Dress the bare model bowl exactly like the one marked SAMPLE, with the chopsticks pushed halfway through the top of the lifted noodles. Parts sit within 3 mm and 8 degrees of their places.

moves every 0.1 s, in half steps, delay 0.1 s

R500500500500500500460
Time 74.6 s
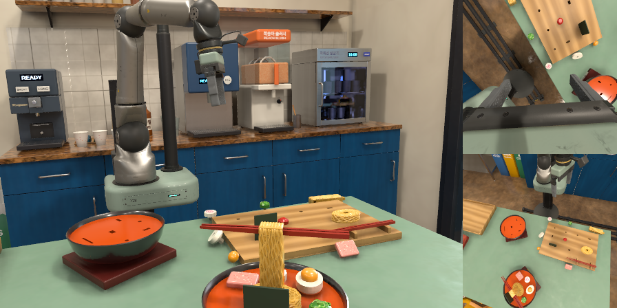C511 R491515502512599496489497401110e419449567

R505504498502498496460
R516512495502492492476
R532526485504488488500
R551540480505488487500
R566552474505488487500
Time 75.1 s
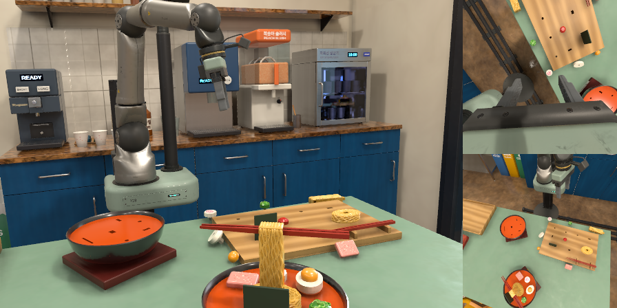C511 R496519499519598499496500400068e421450564

R572558470503488486500
R576562467503488486500
R578562468503488486500
R578562467502490488500
R577562466502490488500
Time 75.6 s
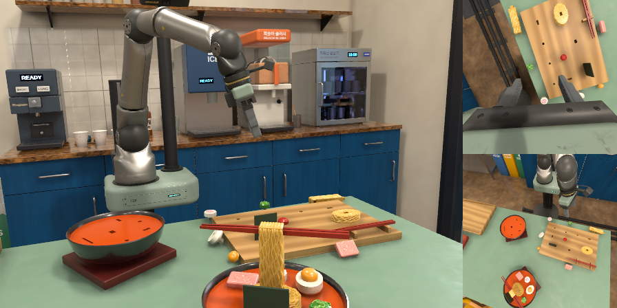C511 R515534492529595505506503400068e432456547

R576564467500490487500
R578564468500492487500
R578562468500492487500
R578562468500490487500
R578562468500490487500
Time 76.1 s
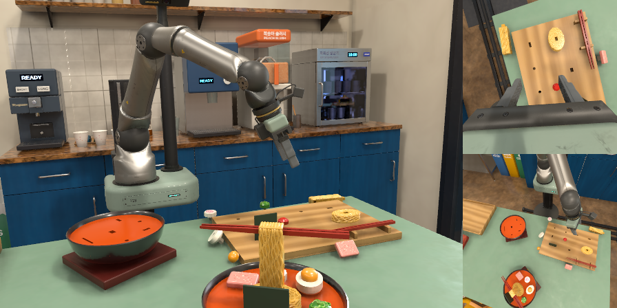C511 R538553482540591510517503401068e445469530

R578564468501490485500
R574562471501492485500
R568558474500492487500
R562552481500492487500
R552546487500492487500
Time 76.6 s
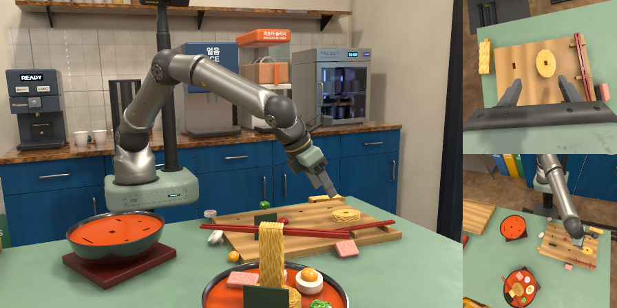C511 R558570474550585515526502403068e457488515

R539538494499494488500
R528532499
R517522502
hold
hold
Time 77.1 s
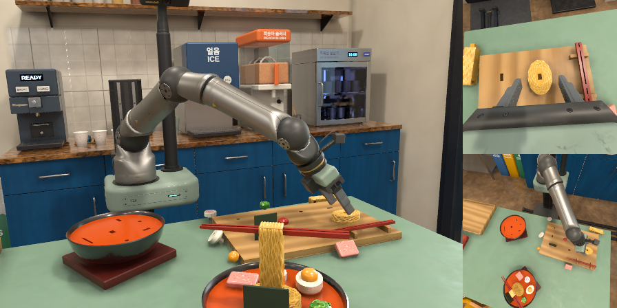C511 R566579473555582517529500404068e463500511

hold
R502502501
R508510502500498500500
R515520506
R517524507
R513520505498498499500
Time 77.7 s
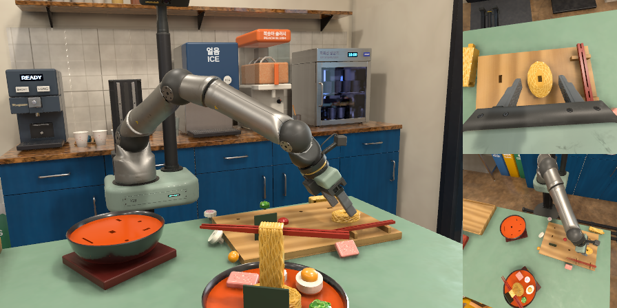C511 R568581473555582517530500405068e465502511

R511514501
R508512502
hold
R502502501
R500500500500500500460
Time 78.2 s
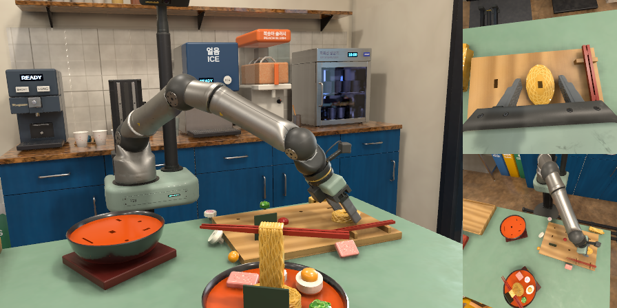C511 R570585474555582517531499405068e467505510

R500502500500500500460
R500500500500500500460
R500500500500500500490
R500500500500500500490
R500500500500500500490
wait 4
R500484500
R498466499500502500500
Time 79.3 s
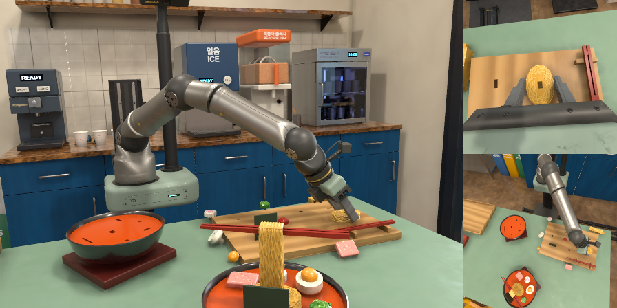C511 R570585474555582517531499405051e467506511

R483450493501508503500e480464508
R464446488500514504500e469448508
R435448477500520504500
R414456471501524507500
R405464466501524507500
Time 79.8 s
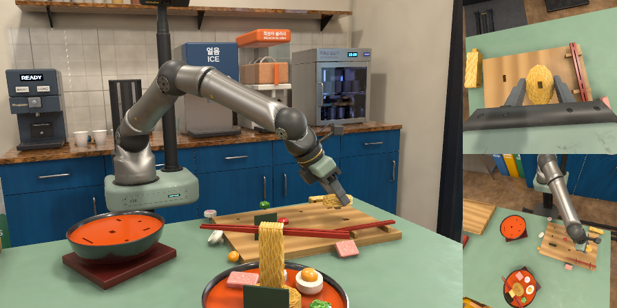C511 R562572472554583511521500402051e460494513

R402472467500522504500
R399478465500520504500
R399478465500520504500
R400480468499520502500
R398482467499518502500
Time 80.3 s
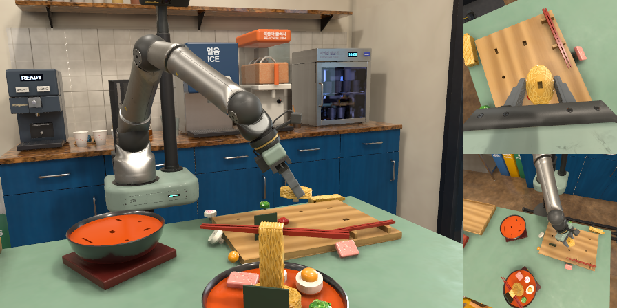C511 R538565463552585501501500400051e444477518

R397484464501518503500
R399484465501518503500e444472511
R398486467500518500500
R398486467500518500500
R399488465500518500500
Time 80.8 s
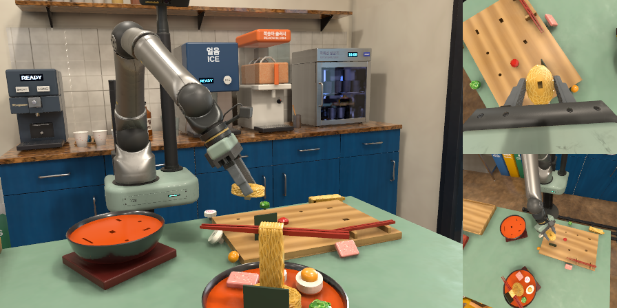C511 R506560453550586490481500402051e428468522

R399488465497518501500
R397490464498518499500
R398490467498518499500
R396494466498520499500
R398494467499520497500
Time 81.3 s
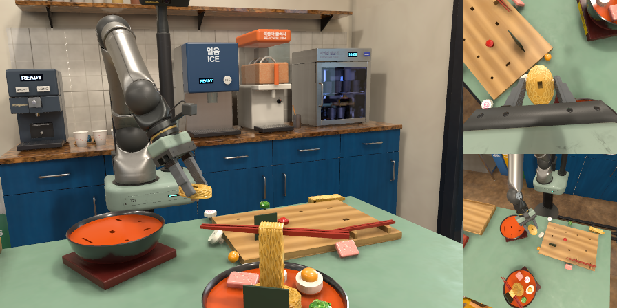C511 R480557444548586481466499406051e416463527

R397496464499522497500
R399500465499522497500
R407504467497522496500
R415510469497522496500e463504497
R432520475498522495500
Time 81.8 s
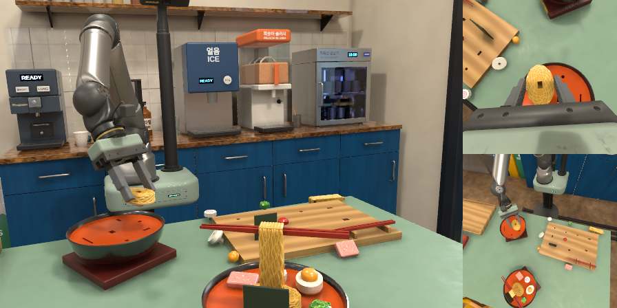C511 R452556435546584471448499415051e407462529

R450526483498520495500
R475530491499512497500
R490530497
R498518499
hold
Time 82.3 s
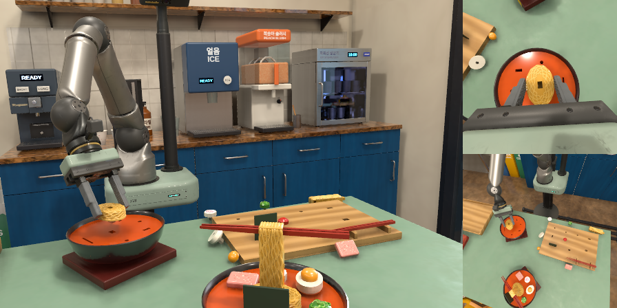C511 R438563430544582463435500424051e401464526

hold
R500500500
hold
R499504502
R498510504499502502500
R499512502
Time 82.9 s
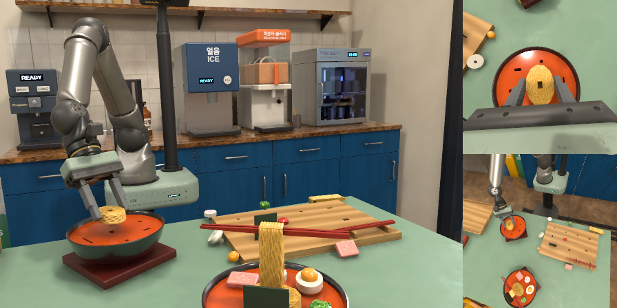C511 R438564430543582462435500424051e401464525

R502508501
R500508500
R500508500
R500510500
R500510500
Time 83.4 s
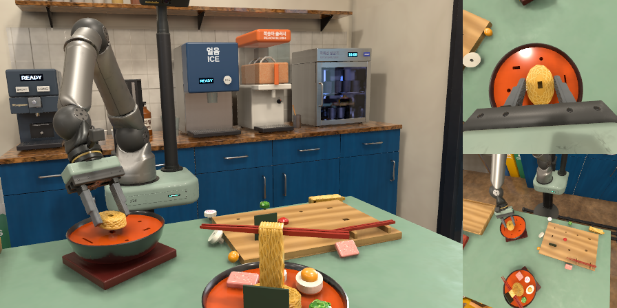C511 R438567430542582462434499425051e401465524

R500508500
R500508500
R500510500
R500510500
R500510500
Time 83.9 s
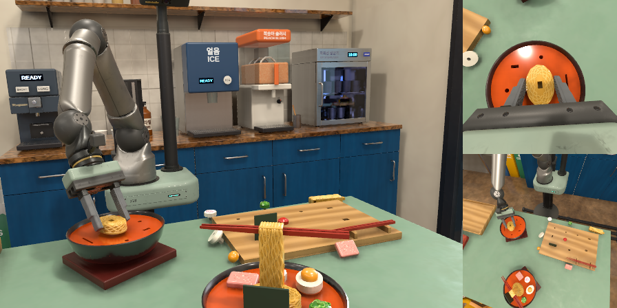C511 R438570430542582462434499425051e400466523

R500508500
hold
R500502500
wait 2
R500502500502500501510
R500500500502500501506
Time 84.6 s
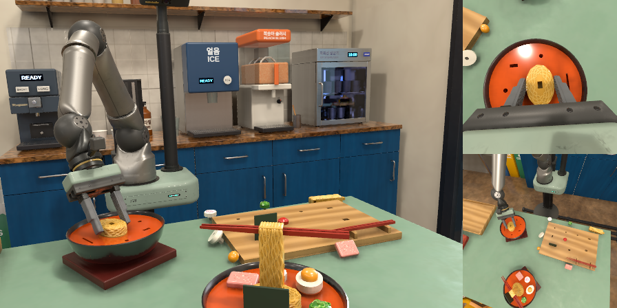C511 R438571430543582462434499425051e400466522

hold
hold
hold
hold
hold
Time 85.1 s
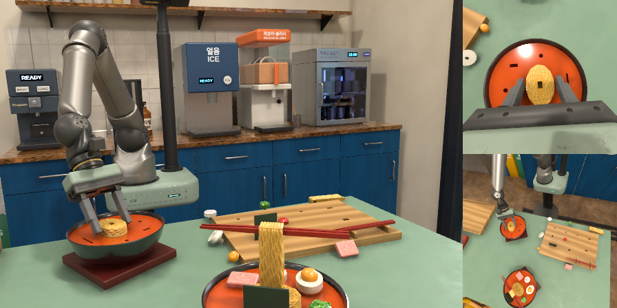C511 R438571430542582462434500425057e400466522

hold
R491482509
R487464520
R505464541
R534476561
R559488574
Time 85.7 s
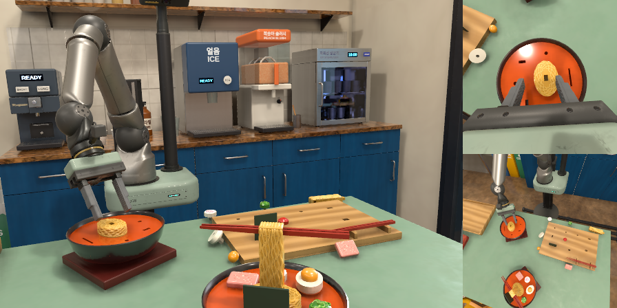C511 R438565437542582462434500425057e401462528

R570498577
R575506576
R578508575500498500488
R578510575
R576510574
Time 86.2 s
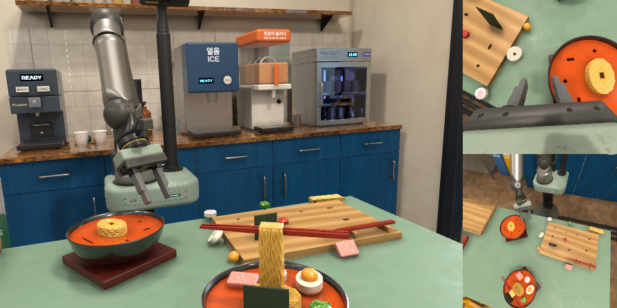C511 R459565458542582462434499425045e408456541

R579510573
R579510573
R579510573
R577512572
R578514570
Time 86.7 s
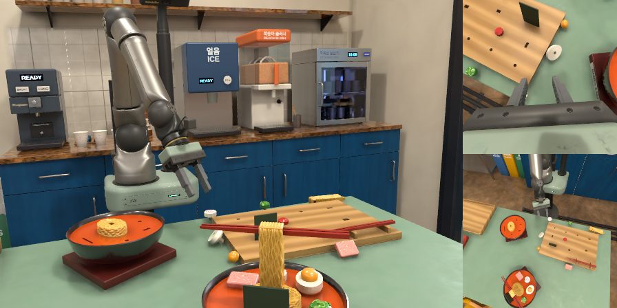C511 R480568478542582462434499425045e416453548

R577512568
R578512570
R580514571
R578516566e548508507
R574518561e542510497
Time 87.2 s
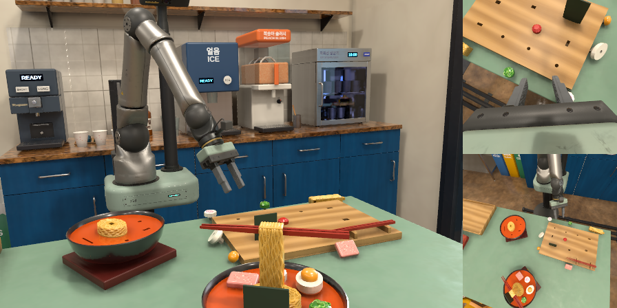C511 R502572498543582462434499425045e430453553

R564520550501500498500e542514493
R559522538e541516487
R542526515
R527526501
R514516496
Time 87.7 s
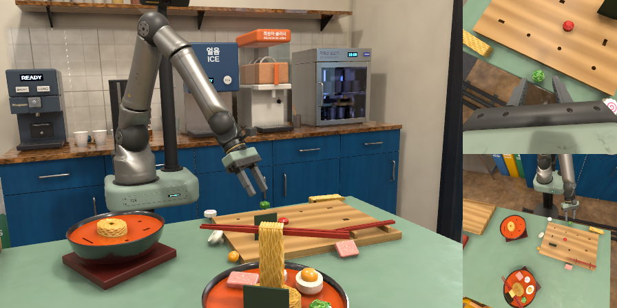C511 R517579507543582463434500425045e441457550

R505506498
hold
hold
R505510494500502500500
R512518490500504500500
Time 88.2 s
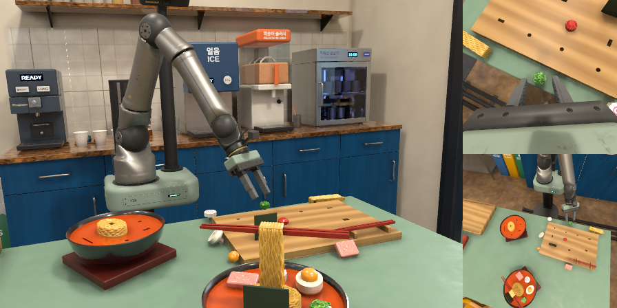C511 R519580506543582462434500425045e443459547

R512522490499506502500
R508518493
R508514493500504500500
R505510494
R504506497
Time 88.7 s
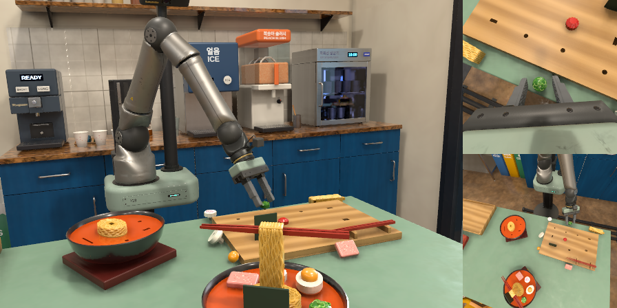C511 R521585504541582461431500428045e448463543

hold
hold
R500500500500500500460
R500500500500500500460
R500500500500500500470
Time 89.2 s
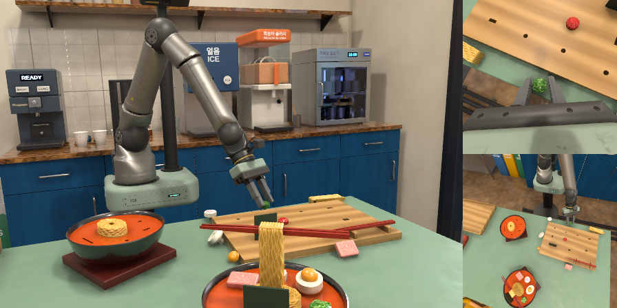C511 R522586504541582460431500428027e448463542

hold
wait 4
R498484499
R494470495
R480464478
R467466460
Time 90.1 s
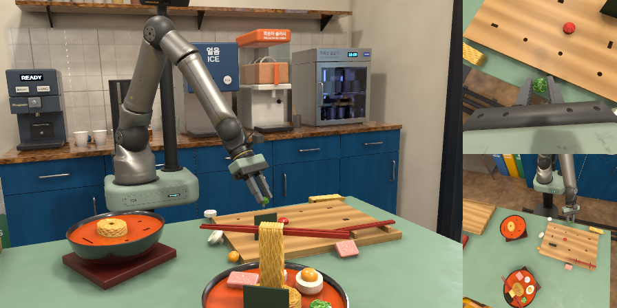C511 R521582503541582461431500428026e447461545

R451468443
R442470434500498500500
R437474426e482488518
R435476425e498492521
R438476425e497496510
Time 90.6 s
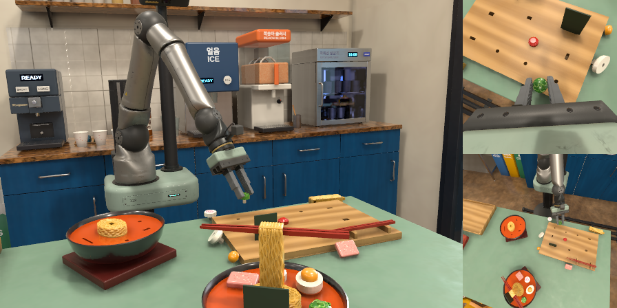C511 R506573485542582461432500427026e439457549

R433478422e489500494
R433480422498498499500e486502484
R435480425e487502477
R436480424e489504474
R434482423e491508470
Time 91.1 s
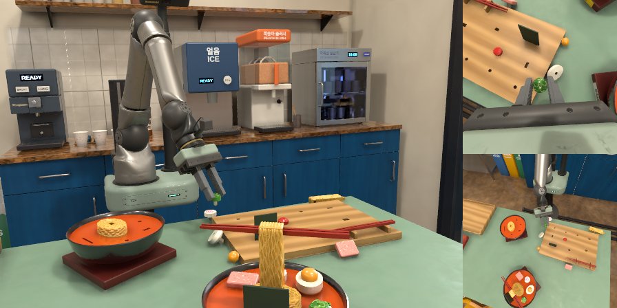C511 R487567464542582461432500426026e436457548

R434484423
R433482424500500500500
R433484424500498500500
R434484423
R434486423
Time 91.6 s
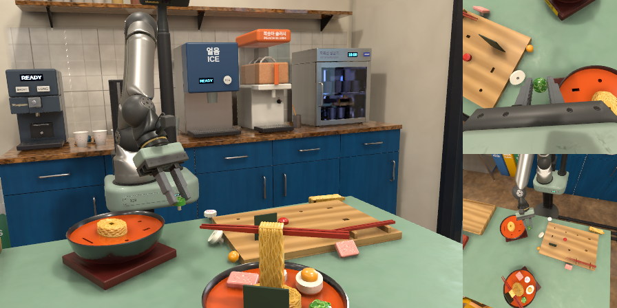C511 R469563443542582462433500426026e434460538

R435486425
R440490430
R447496438500498500500
R457502448
R466510457
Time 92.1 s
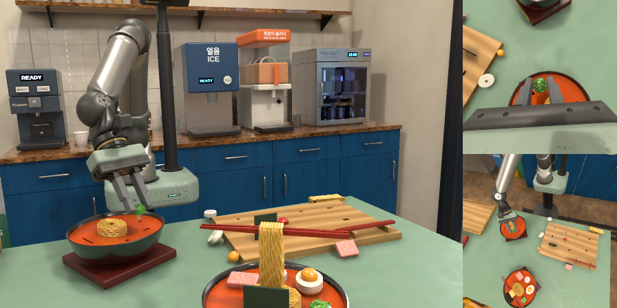C511 R453560425543582462434500425026e431466526

R479520475
R491524491498500499500
R499516497
hold
hold
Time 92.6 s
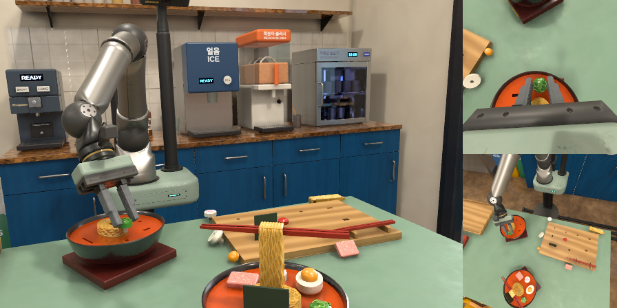C511 R448564419543582462434500425026e430470519

hold
R500502500
R500506500502500501500
R500510500
R500512500
R500510500
R500510500
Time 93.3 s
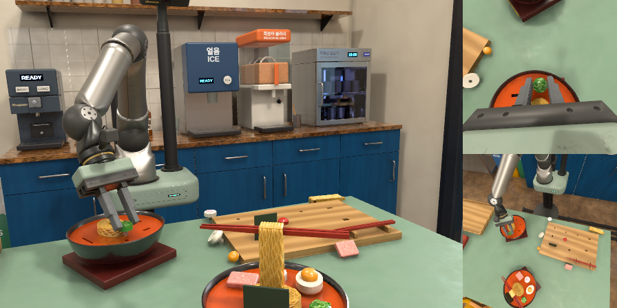C511 R448566419543582462434500425026e430471518

R502510501
R500510500
R500510500
R500510500
R500510500
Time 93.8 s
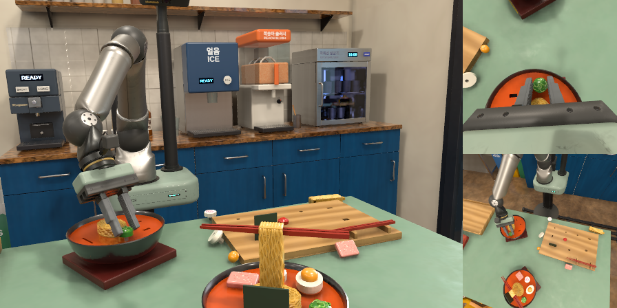C511 R448569419543582462434500425026e430472517

R500510500
R500510500
R500510500
R500508500
hold
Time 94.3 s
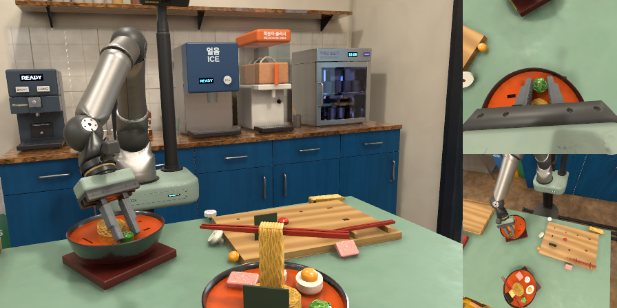C511 R448572419543582462434500425026e430473516

hold
R500502500500500500510
R500498500500500500506
hold
hold
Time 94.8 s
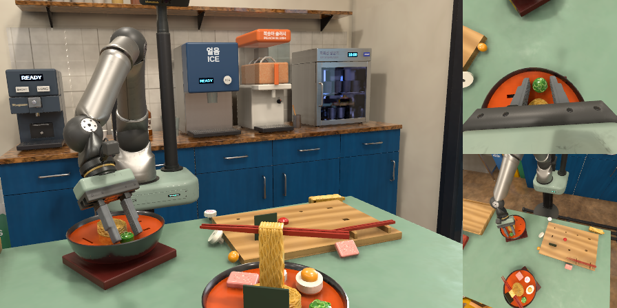C511 R448572419543582462434500425032e430473516

hold
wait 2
R491484509
R484466518500498500500
R487454529502490505500
R499454540504482509500
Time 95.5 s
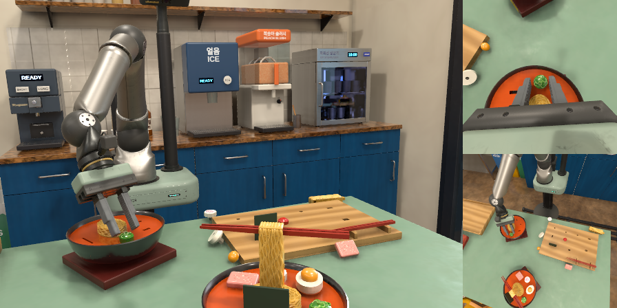C511 R447568421543582462435500424032e429470519

R528470553505476512500
R552488561504470514500
R570506564504468514500
R574516566505468512534
R578524563506468510500
